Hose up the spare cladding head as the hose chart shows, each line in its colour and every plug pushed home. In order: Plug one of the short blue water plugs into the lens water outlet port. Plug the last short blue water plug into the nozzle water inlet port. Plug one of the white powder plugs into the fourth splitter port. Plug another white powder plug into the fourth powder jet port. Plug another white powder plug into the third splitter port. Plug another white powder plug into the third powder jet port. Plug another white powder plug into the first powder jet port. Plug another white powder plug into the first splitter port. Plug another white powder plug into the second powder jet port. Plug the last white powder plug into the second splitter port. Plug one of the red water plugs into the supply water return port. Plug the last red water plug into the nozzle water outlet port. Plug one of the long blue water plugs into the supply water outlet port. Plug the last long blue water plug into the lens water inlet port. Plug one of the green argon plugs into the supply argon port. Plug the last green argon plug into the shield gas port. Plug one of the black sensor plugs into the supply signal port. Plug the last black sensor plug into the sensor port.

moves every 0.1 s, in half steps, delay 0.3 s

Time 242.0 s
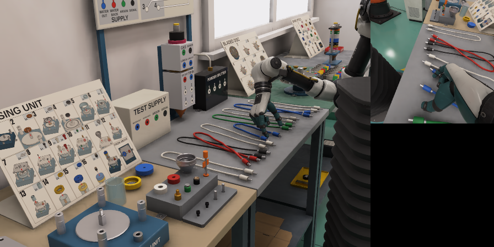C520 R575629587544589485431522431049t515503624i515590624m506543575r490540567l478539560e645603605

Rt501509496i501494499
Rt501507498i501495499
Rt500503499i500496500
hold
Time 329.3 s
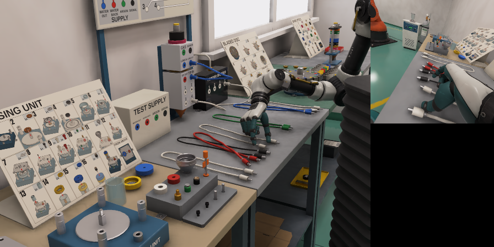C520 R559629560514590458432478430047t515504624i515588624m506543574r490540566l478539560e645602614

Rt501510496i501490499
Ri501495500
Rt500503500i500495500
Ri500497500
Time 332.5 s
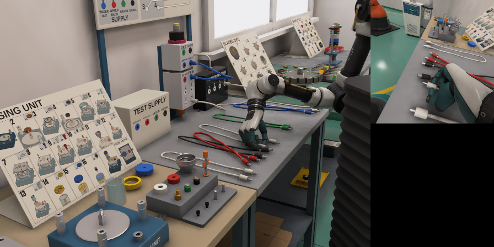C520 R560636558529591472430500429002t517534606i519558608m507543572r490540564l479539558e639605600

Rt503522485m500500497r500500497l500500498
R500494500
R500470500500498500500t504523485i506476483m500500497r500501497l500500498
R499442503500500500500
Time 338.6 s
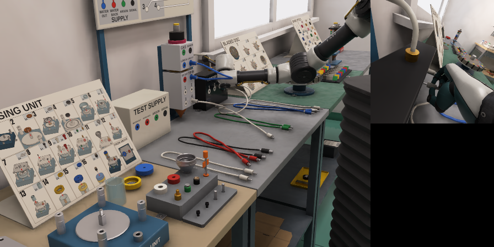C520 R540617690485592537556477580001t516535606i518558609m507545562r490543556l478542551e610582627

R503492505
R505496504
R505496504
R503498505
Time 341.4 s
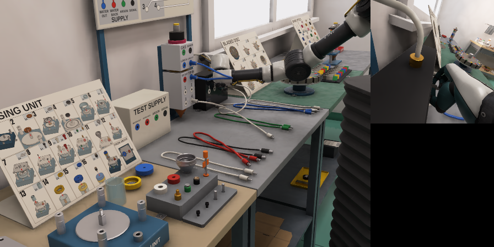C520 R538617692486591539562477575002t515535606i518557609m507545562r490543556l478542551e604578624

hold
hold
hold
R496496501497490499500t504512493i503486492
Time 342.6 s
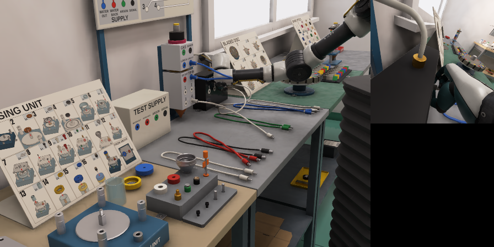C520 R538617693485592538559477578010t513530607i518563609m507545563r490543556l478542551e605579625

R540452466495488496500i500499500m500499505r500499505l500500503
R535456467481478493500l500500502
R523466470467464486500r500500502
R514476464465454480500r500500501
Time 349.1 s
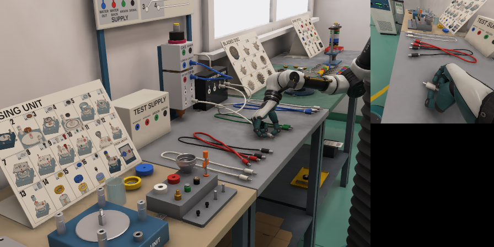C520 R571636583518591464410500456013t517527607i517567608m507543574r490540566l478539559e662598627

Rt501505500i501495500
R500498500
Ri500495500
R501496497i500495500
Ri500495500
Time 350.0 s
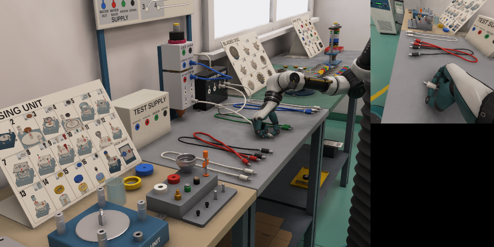C520 R571637582518591464410500456005t518532606i518559608m507543574r490540566l478539559e662599626

Rt503520488i504481486m500500497r500500497l501501497
Rt503522487i504479486m500500497r500500497
Rm500500497r500500497l500500498
R499492498m500500497r500500497l500500498
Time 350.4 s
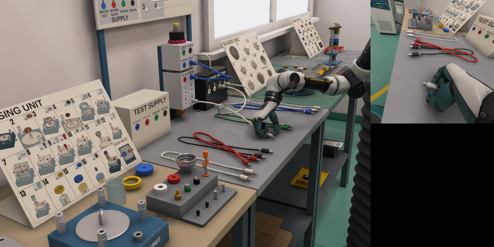C520 R571637583518591464410500456001t518534605i519558607m507543571r490540563l479540557e662599626

R498472501i505478485m500500497r500500497l500500498
R499448503
R501432512504510495500m500500497r500501498l500501498
R502428525509522492500
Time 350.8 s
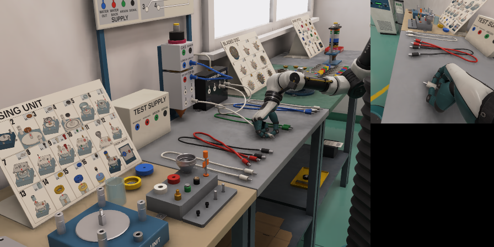C520 R571636583518591464410500456001t518535605i519558608m507543568r490540560l479540555e662599626

R503446541514536488500
R506472552516548484500m500501499r499501499l500501499
R505488557516554484500
R506494559515558487500
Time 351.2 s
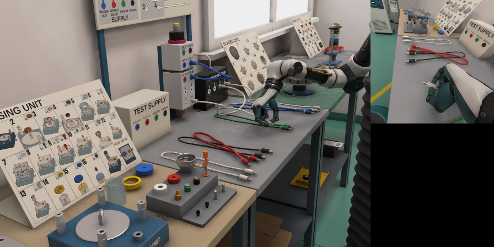C520 R571623586517592465407504464001t518535606i518558608m507543564r490541557l478541552e660594634

R508498559513560491500m500501499r500502499l500500499
R510498558512560492500
R512500557511560495500
R511502555509560499500
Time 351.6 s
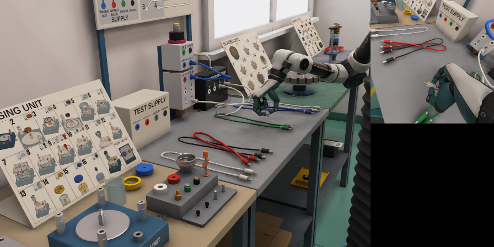C520 R572620599514594469401516503001t518535606i518558608m507544563r490542557l478542551e663592638

R510502544506548498500
R507500529504532499500
R504500514503516501500
hold
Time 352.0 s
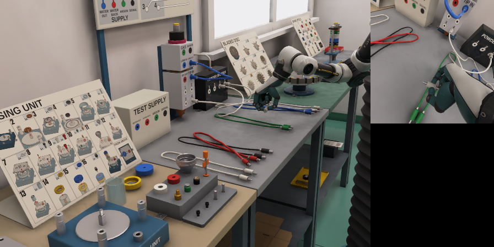C520 R573620611504596471414518547002t518535606i518558608m507545562r490543556l478542551e667591640

hold
hold
hold
hold
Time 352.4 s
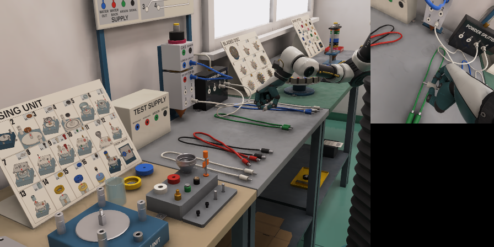C520 R574621616500596473422517560002t518535606i518558608m507545562r490543556l478542551e668591640

B504503500
B512508500
B520514500
B528519500
B535524499
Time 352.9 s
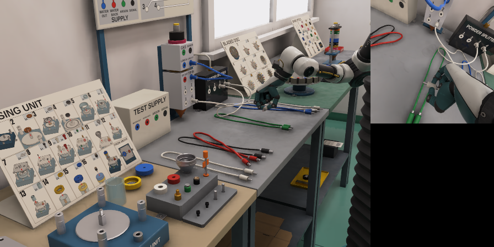C520 R574621615499596473422517560002t518535606i518558608m507545562r490543556l478542551e668591639

B541528499
B545531500
B548533500
B550535499
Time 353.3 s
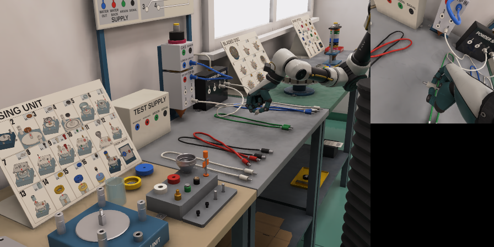C520 R562621603500596473422517560002t518535606i518558608m507545562r490543556l478542551e658592628

B550535499
B549534500
B547532500
B542529500
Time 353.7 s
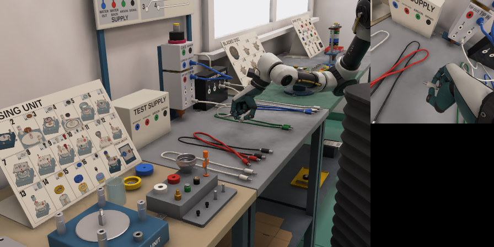C520 R545621585500596473422517560002t518535606i518558608m507545562r490543556l478542551e642591611

B537525499
B530520499
B523515500
B515510500
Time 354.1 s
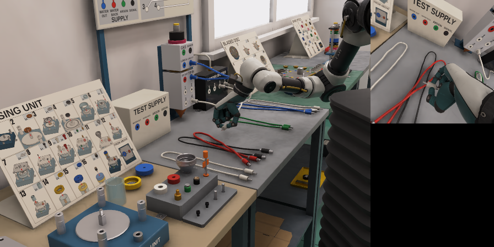C520 R528621567500596473422517560002t518535606i518558608m507545562r490543556l478542551e625591593

hold
hold
hold
hold
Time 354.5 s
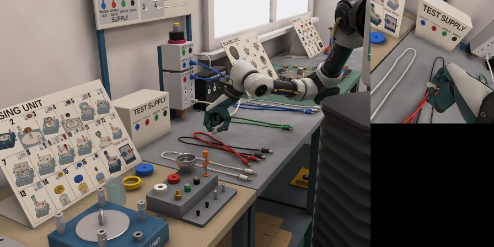C520 R521621560500596473422517561002t518535606i518558608m507545562r490543556l478542551e616590585

hold
hold
hold
hold
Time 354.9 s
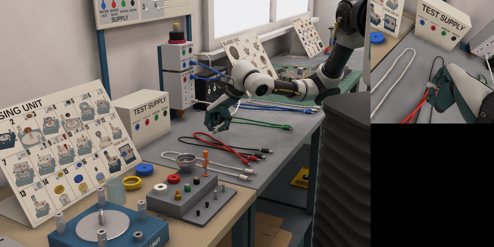C520 R522621560500596473422517561002t518535606i518558608m507545562r490543556l478542551e616591584

hold
hold
hold
R494498513503514501500
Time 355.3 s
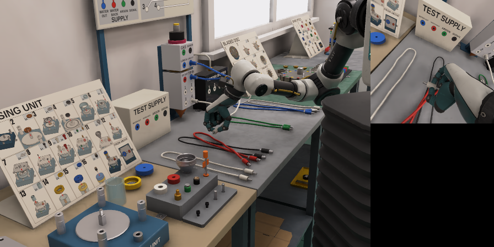C520 R522621560500596473422517561002t518535606i518558608m507545562r490543556l478542551e616591584

R491498533506530501500
R486498551508546502500
R484498562508556502500
R486498565511560505500
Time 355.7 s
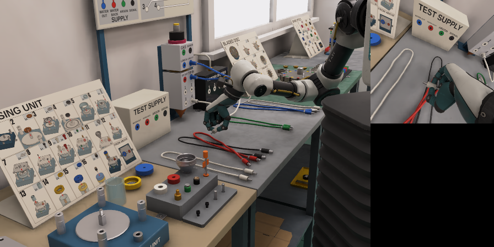C520 R521621562497597474427516566002t518535606i518558608m507545562r490543556l478542551e616591583

R487496567513562506500
R490496564514560507500
R490494564514560510500
R493494565517560510500
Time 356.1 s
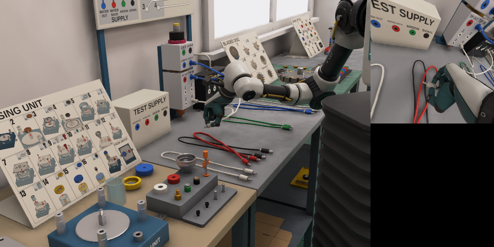C520 R517621577486598484460509591002t518535606i518558608m507545562r490543556l478542551e611593580

R494494567518560509500
R497492567519556511500
R499490573522554512500
R503492580523548509500
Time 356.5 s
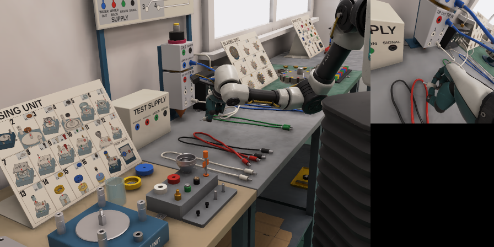C520 R515620592476597503503498600002t518535606i518558608m507545562r490543556l478542551e604595575

R505492583522542504500t504521486
R500492579520532501500
R492494563513520498500
R484496537
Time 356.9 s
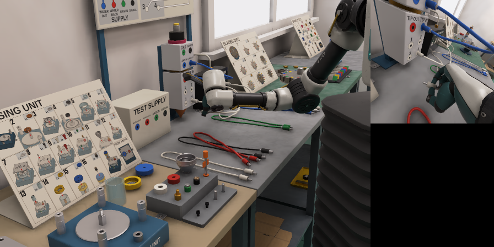C520 R514619610475593528541484590002t518535606i518558608m507545562r490543556l478542551e596594573

R481494515
R488496503
hold
hold
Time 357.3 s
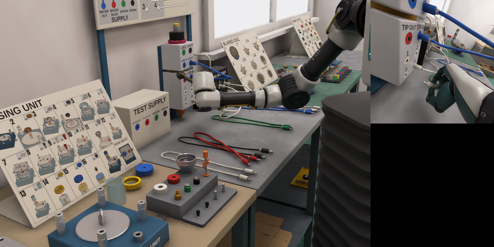C520 R512619622480590538552477582002t518535606i518557608m507545562r490543556l478542551e589590574

hold
R487492509499498498500
R469490518498498497500
R466492521
R471496517
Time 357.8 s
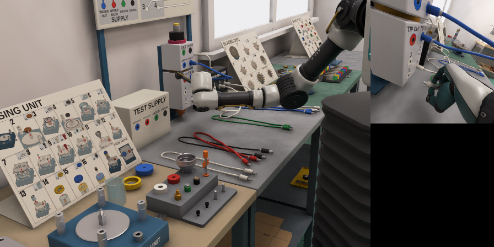C520 R511619623480590538552477582002t518535606i518557608m507545562r490543556l478542551e587590573

R479494512500500500500
R486494507
R492496506
R493496504
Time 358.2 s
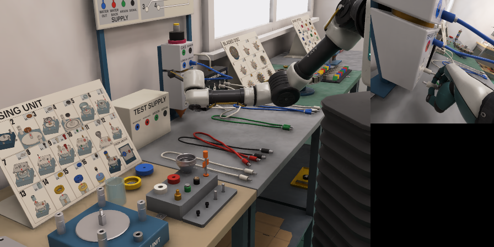C520 R504618627481591537551477583002t519535606i518557608m507545562r490543556l478542551e579586571

R493496504
R493496504
hold
hold
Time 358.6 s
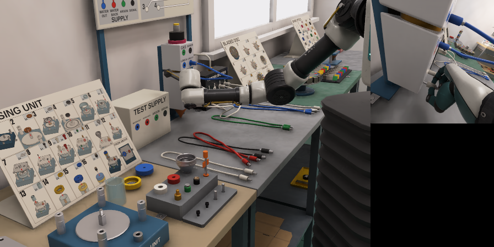C520 R501618629481591536551477583002t519535606i518558608m507545562r490543556l478542551e575585570

hold
hold
R499494498501502502500
R496496501501506502500
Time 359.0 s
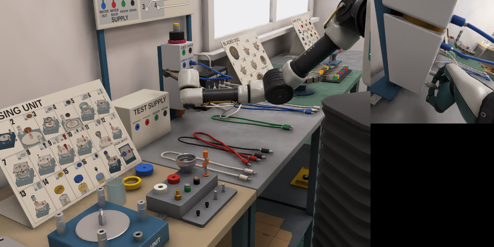C520 R500618629481591536551477583002t518535606i518558608m507545562r490543556l478542551e574584569

R494496502501506502500
R491496504501506502500
R489496505501508502500
R486496504501510502500
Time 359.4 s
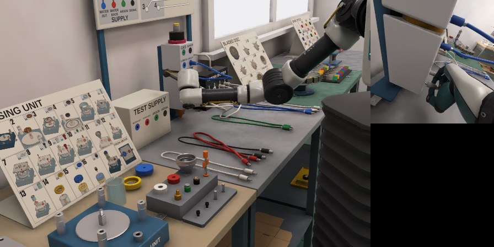C520 R500618629481591537552477582002t518535606i518558608m507545562r490543556l478542551e573584569

R484496506501510504500
R483496507501508504500
R486496504501506502500
R486496504501504502500
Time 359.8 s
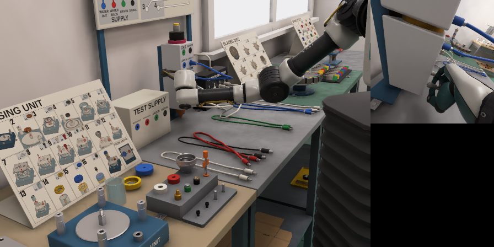C520 R499618630483591539558477578001t517535605i518558608m507545562r490543556l478542551e569581566

hold
hold
R495496503499490498500t504516491i504482489
R501496502498482497500t501506497i501493497
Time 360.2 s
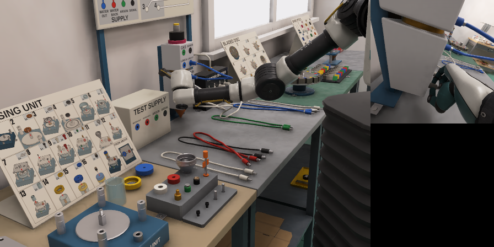C520 R498618630484590540562478575001t515535605i518558608m507545562r490543556l478542551e565579565

R504496499497482495500t500499500i500501500
R505496497498488497500t500496501i500503500
R502494496500502500500t500495501i500504500
R499488496501514502500t500491501i499508499m500499505r500498504l501498504
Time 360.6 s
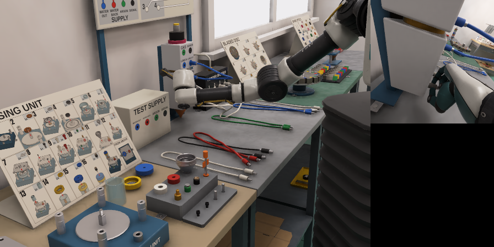C520 R498618631482590539557478579002t515535605i518558608m507545562r490543556l478542551e569581567

R504478492500504500500t501494500i499506499m500498507r500499503l500499503
R515470487498486497500t501498500i499503500m500498508r500498507l501498506
R533460471495482496500t502501500m500500506r500499504l500499503
R543454449491484494500t500494500i499507500m500501504r500500504l500500503
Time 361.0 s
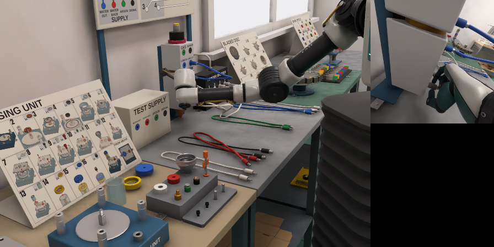C520 R498617630482591538557478579010t515529607i518564608m507545564r490543557l478541552e569581567

R533466434483472485500t499486506i498517509m499501503r500500502l500500502
R520484426473456477500t498482514i498520517r500500502
R512496425469446475500t500483516m500500501r500500502
R509500427471442474500t500490510r500500502l501500501
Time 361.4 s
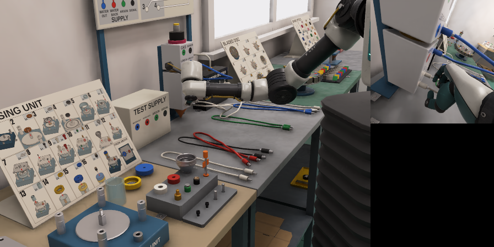C520 R504610624481593533547479586016t517525607i517569608m507543572r490541563l478540557e579585573

R509502427472440473500t501495504i500503502r500499501
R509502427474438476500t500498501
R510502428476436478500t501498500
R511502427477434480500t499499500
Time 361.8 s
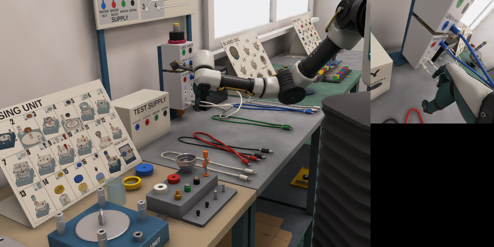C520 R507609607491599508509493599047t516504623i515589625m506544574r490541565l478539559e587587577

R511500427479434483500
R512500425480434485500
R514500423478434486500
R515500422478432488500
